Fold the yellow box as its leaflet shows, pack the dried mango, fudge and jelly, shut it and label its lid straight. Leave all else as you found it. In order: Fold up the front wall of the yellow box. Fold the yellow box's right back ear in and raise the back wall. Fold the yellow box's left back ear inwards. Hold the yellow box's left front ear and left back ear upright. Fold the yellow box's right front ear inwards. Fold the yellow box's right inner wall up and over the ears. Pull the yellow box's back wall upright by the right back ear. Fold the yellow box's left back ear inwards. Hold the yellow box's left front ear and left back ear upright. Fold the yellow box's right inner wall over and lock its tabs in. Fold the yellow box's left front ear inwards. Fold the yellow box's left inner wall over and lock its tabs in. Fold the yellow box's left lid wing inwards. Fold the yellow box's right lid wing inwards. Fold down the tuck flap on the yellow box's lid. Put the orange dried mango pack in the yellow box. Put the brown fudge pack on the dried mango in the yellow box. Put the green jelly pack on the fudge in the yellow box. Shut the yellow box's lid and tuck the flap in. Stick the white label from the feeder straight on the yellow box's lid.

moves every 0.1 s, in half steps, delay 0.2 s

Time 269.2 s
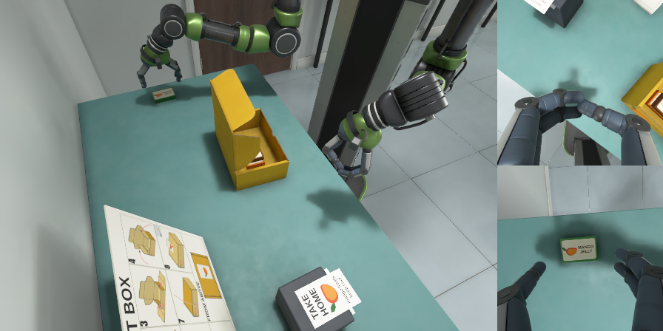C551 R425652467490597523591499540102t500439646i512559647m488559647e529616478 L557635353481594472418500557000t500505628i512496630m488497630e630615423

hold
hold
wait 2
R500526507
R498554511
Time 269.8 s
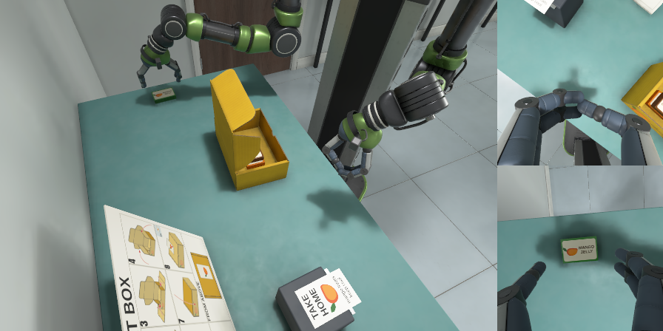C551 R425652467490597524591500540102t500439646i512559647m488559647e530616478 L557635353480594472418500557000t500505628i512496630m488497630e630615423

R495578518
R494582519
R495568518
R496548512
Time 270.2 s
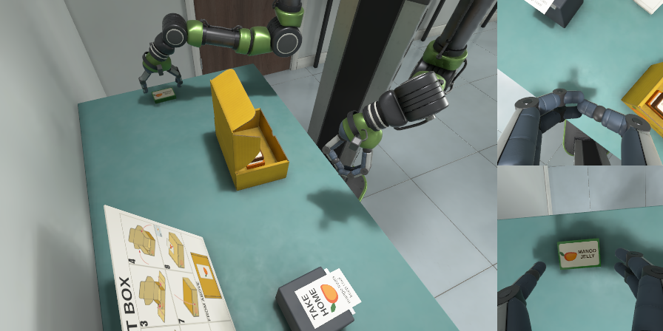C551 R424664469490597524591499540102t500439646i512559647m488559647e530616478 L557635353480594472418500557000t500505628i512496630m488497630e630615423

R499526508
hold
hold
Rt500503500i500497500m500496500
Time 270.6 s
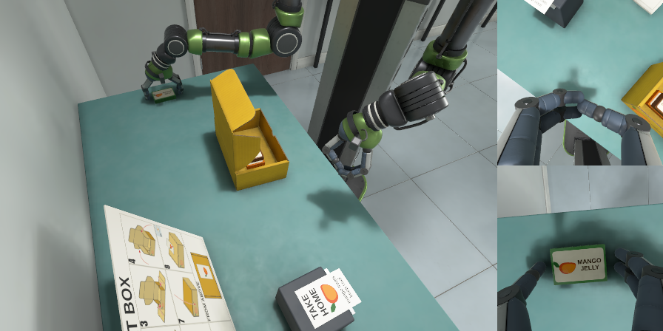C551 R423669471490597524591500540102t500439646i512559647m488559647e530616478 L557635353480594472418500557000t500505628i512496630m488497630e630615423

Rt500504500i500496500m500495500
Ri500496500m500495500
Rt500504500i500496500m500495500
Rt500504500i500496500m500494500
Rt500504500i500496500
Rt500504500i500496500m500494501
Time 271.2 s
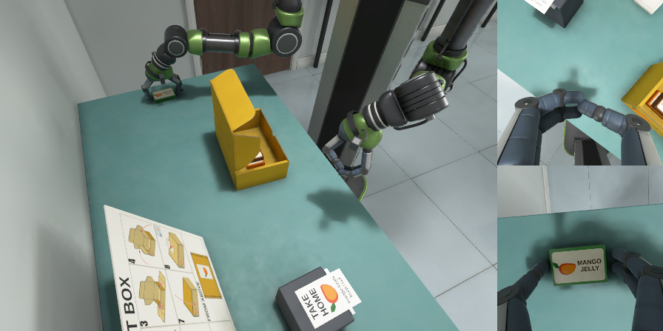C551 R423669471490597524591500540093t500444646i512554647m488555646e530616478 L557635353480594472418500557000t500505628i512496630m488497630e630615423

Rt500504500i500496500m500494501
Rt500504500i500496500
Rt500504500i500495500m500495500
Rt500504500i500495500
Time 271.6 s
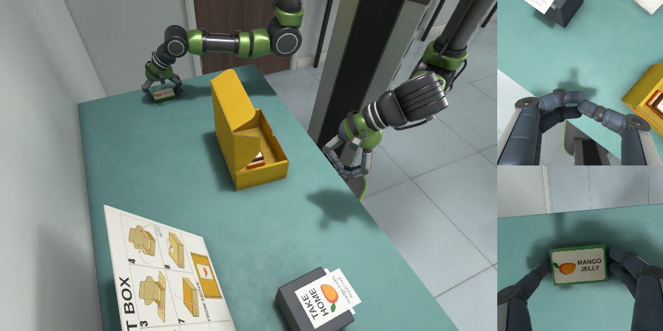C551 R423669471490597524591499540083t500449646i512549647m488550647e530616478 L557635353480594472418500557000t500505628i512496630m488497630e630615423

Rt500504500i500495499m500495500
Rt500499500i500500499m500495499
Rt500499500i500501500
Rm500495497
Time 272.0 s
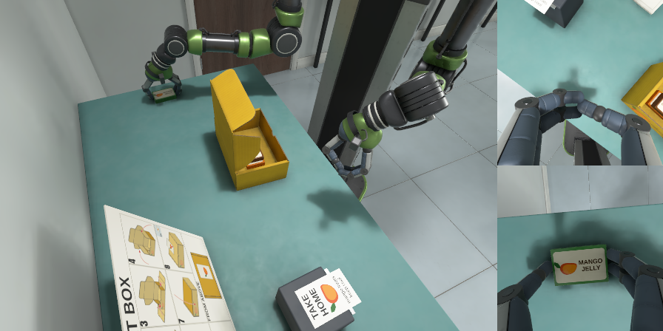C551 R423669471490597524591499540078t500451646i512546646m488547646e530616478 L557635353480594472418500557000t500505628i512496630m488497630e630615423

Rt500504500i500497501m500499501
Rt500508500i500494500m500497501
Rt500509500i500493500
R503496500m500494501
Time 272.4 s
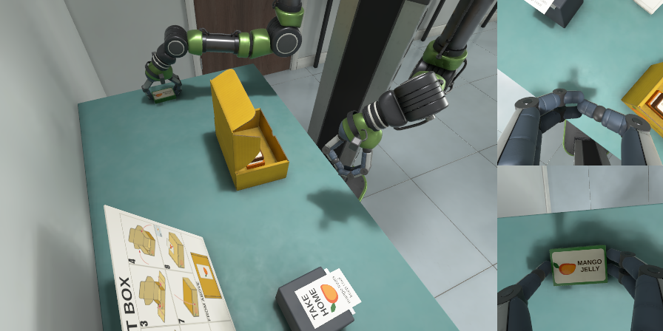C551 R423669471490597524591500540077t500452646i512546647m488546646e530616478 L557635353480594472418500557000t500505628i512496630m488497630e630615423

R503472500i500493500
R501446502
R501428502m500494500
R501430502
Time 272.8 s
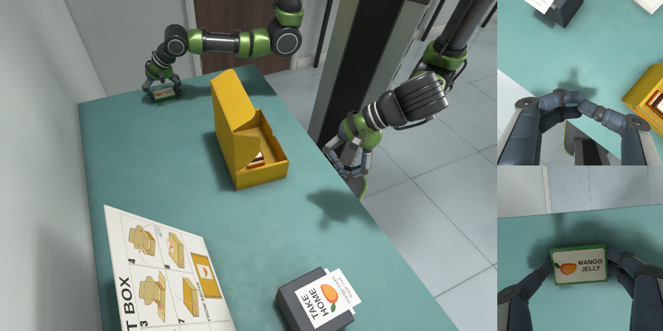C551 R424666471490597524591500540075t500452646i512545647m488545647e531616478 L557635353481594472418500557000t500505628i512496630m488497630e630615423

R503450500
hold
hold
hold
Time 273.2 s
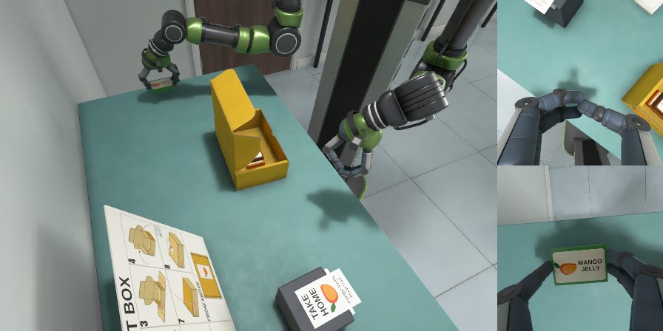C551 R424657471490597523591500540075t500452646i512545647m488545647e530616478 L557635353480594472418500557000t500505628i512496630m488497630e630615423

hold
hold
hold
R500498500
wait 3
R501498502
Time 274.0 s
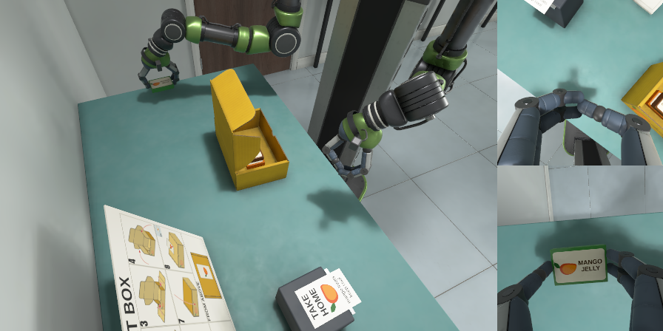C551 R423657471490597524591500540075t500452646i512545647m488545647e529616478 L557635353480594472418500557000t500505628i512496630m488497630e630615423

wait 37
R530480494507478495500
R560462487514456488500
R584446480520438483500
R593440479521434481500
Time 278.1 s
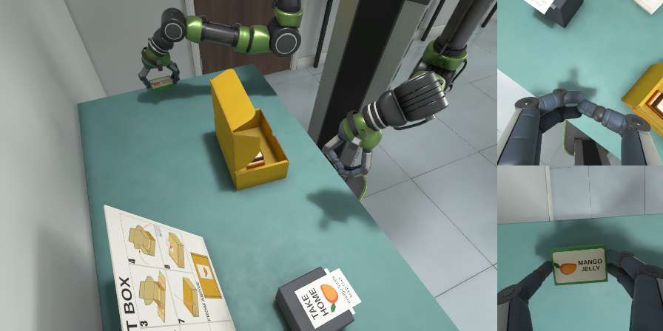C551 R427655470490596525587496549075t500452646i512545647m488545647e532616478 L557635353481594472418500557000t500505628i512496630m488497630e630615423

R597440478522434479500
R598438480525436477500
R600438478527438476500
R601438480532442475500
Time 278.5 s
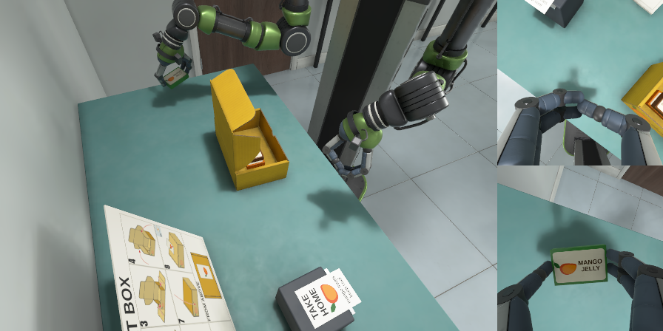C551 R442645466489594534563480575075t500452646i512545647m488545647e539616480 L557635353480594472418500557000t500505628i512496630m488497630e630615423

R604442478536448475500
R610446479540452477500
R617456478543456484500
R624466478541460493500
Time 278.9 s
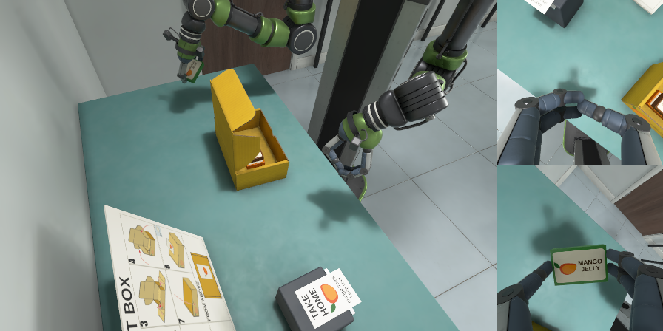C551 R460635462488586550530456584075t500452646i512545647m488545647e543615482 L557635353481594472418500557000t500505628i512496630m488497630e630615423

R630482476536462506500
R630494476529464516500
R623506469517464524500
R612514465506466525500
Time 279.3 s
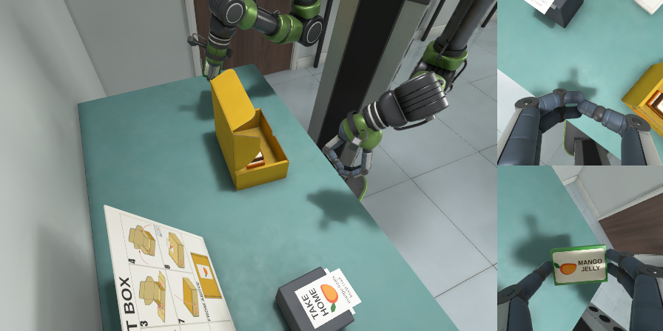C551 R478631459475575561516441579075t500452646i512545647m488545647e550613495 L557635353480594472418500557000t500505628i512496630m488497630e630615423

R603518452491466526500
R599522435479466522500
R590522417469466515500
R580520402460466506500
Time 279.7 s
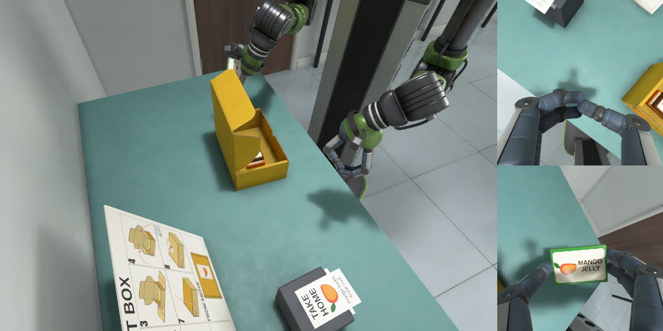C551 R495634451453570554509443582075t500452646i512545647m488545647e543607516 L557635353480594472418500557000t500505628i512496630m488497630e630615423

R568518391458470496500
R557518384455472488500
R549520379455472481500
R542522380455472478500
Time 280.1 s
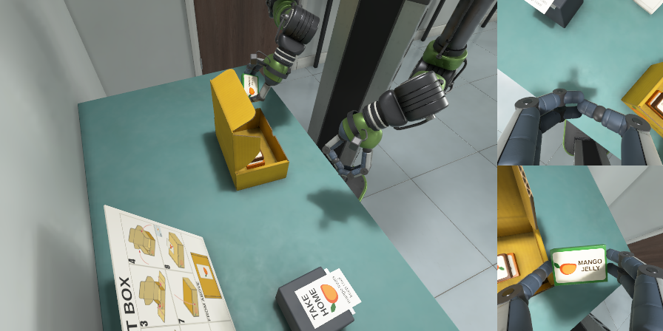C551 R507637432445580525491465593075t500452646i512545647m488545647e531607518 L557635353480594472418500557000t500505628i512496630m488497630e630615423

R538528380457474477500
R530534383460476474500
R517544395465480475500
R496556417477484477500
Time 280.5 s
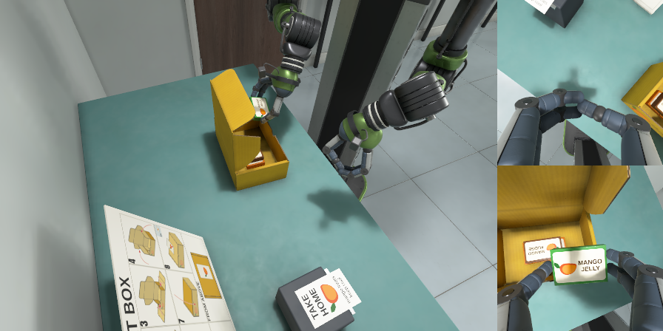C551 R513643412455589498474489596075t500452646i512545647m488545647e532609515 L557635353480594472418500557000t500505628i512496630m488497630e630615423

R472568439488490476500
R454576459496496473500
R448572471502500474500
R456558482504500478500
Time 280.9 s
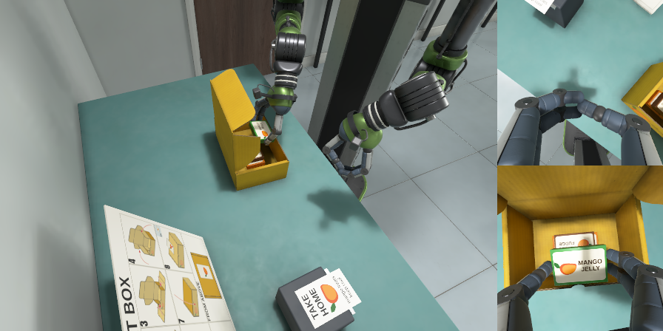C551 R509654402468594490469499595075t500452646i512545647m488545647e538611509 L557635353480594472418500557000t500505628i512496630m488497630e630615423

R470538489
R485520496501500492500
R496508501500500497500
hold
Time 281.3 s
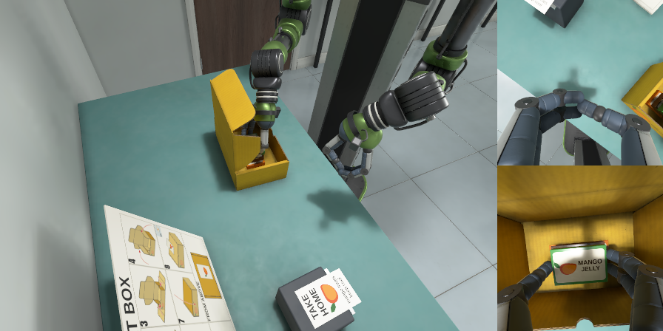C551 R505660400475597492468500595075t500452646i512545647m488545647e542612502 L557635353480594472418500557000t500505628i512496630m488497630e630615423

hold
hold
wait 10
Ri500495500m500495500 L474482487515506511500
Rt500503500i500498500m500498500 L446464469531512522500
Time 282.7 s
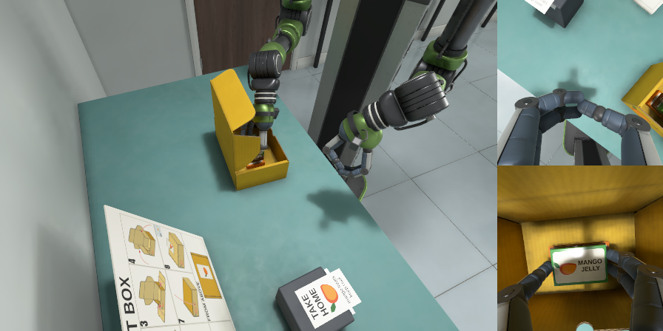C551 R504660400476597492469500595075t500452646i512545647m488545647e542612502 L557635353480594472418500557000t500505628i512496630m488497630e630615423

Rt500499500i500501500m500501500 L418444450547518533500
R500498500t500498500i500502500m500502500 L401434440558522540500
R507488503500500503500t500497500i500503500m500503500 L388426432566524544500
R516476506497500507500t500496500i500504500m500504500 L383420428569526549500
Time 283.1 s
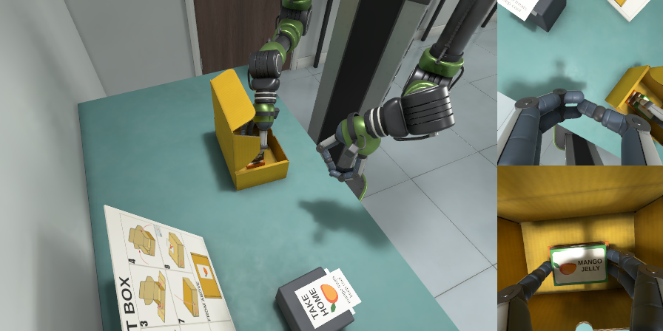C551 R504660400476597492469500595078t500451646i512546647m488546647e542612502 L546628348465593494424475561000t500505628i512496630m488497630e619615407

R531452512495500513500t500492500i500509500m500509500 L391424435564524545500
R546430514492498520500t500504500i500496499m500495499 L408434445555520540500
R567408504491496521500t500504500i500496500m500495500 L440456467536512526500
R585394489488490521500t500504500i500496500m500495500 L470476485
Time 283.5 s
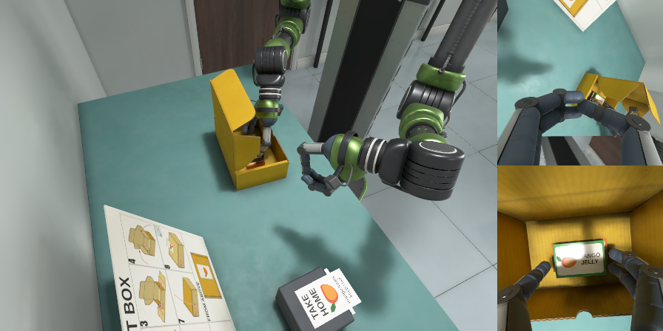C551 R509652401468594490468500595084t500448646i512549647m488549646e540611506 L525615336444575536446434552000t500505628i512496630m488497630e607608383

R601388463486484515500t500504500i500495498m500494497
R607390437485476510500t500504500i500495497m500495496
R596388410484472509500i500495496m500494493
R573384392485470506500t500505497i500495493m500495493
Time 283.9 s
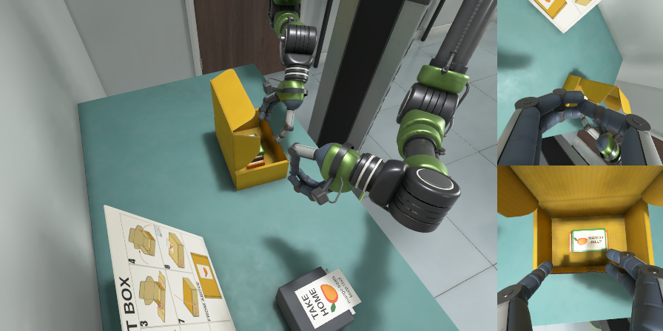C551 R523637396461590481461503592073t500452646i512543645m488542644e531612505 L523613336442571540449430550000t500505628i512496630m488497630e604606378

R542378382485470506500t500505495i500495493m500496493
R514374378486472505500t500505493i500495493m500496493
R490372375486474505500t500505493i500495493m500496493
R474374374486474505500t500505493i500496493m500495495
